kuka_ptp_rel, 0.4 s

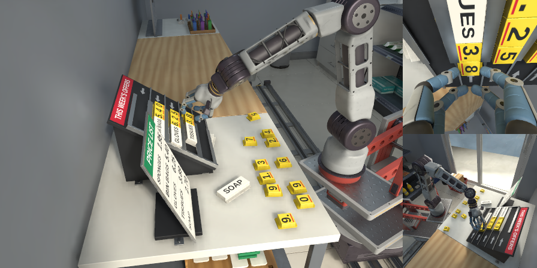R joints 16 8 109 -50 43 48, 822 -285 111, 29 -63 -73, 75 -32 57, 37, tips 18 -26 146, 18 27 147, -18 9 142, -18 -11 142. Torso joints 158. Base. Camera 1222 575 629, -38 -75 -55, -88 47 -4

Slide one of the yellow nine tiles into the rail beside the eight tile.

PTP_REL {A1 -6.76, A2 -4.62, A3 2.84, A4 4.70, A5 8.06, A6 -1.66}
GRIP(66.9)
SET_thumb({thumb_x 0.0, thumb_y -12.0, thumb_z -0.1})
SET_index({index_x 0.0, index_y 11.5, index_z -0.4})
SET_middle({middle_x 0.0, middle_y 26.2, middle_z 3.8})
SET_ring({ring_x 0.0, ring_y -24.4, ring_z 3.8})
